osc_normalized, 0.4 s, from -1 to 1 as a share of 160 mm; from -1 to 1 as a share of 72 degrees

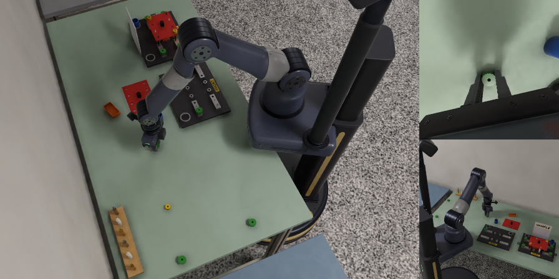R 510 168 835, 0 0 -100, -10 -100 0, 25. Base. Camera 214 857 2134, 6 -49 -87, -99 -12 -1

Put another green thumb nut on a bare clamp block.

[-0.001, -0.034, 0.094, -0.002, 0.002, 0.035, 0.65, 0.000, 0.000, 0.000]
